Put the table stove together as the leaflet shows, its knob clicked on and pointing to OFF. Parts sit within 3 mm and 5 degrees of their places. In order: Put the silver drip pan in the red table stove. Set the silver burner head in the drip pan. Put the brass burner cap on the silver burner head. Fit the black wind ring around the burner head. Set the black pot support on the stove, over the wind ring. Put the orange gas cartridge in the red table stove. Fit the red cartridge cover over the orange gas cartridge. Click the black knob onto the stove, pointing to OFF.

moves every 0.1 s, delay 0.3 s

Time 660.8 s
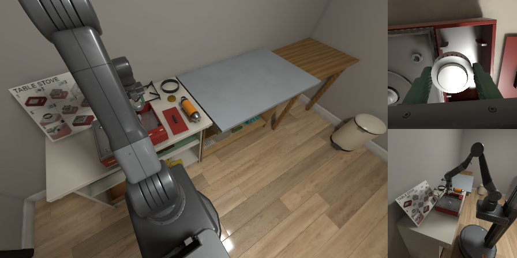C554 R422647395500600501587499550054e439520335

R474506459
R479509467
R487511479
R494511489
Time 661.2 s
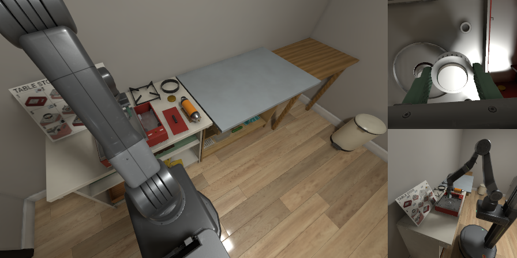C554 R411647377501600501587499550054e433516323

R499507496
hold
hold
hold
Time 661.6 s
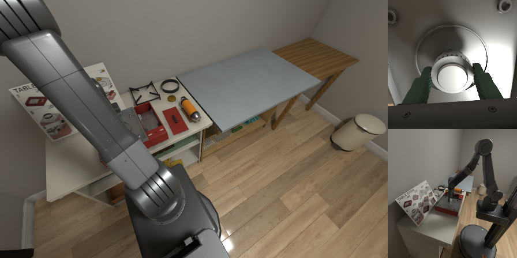C554 R403652365500600500587499550054e428516320

hold
hold
hold
R501499500
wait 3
R501504499
R501508499
R501509499
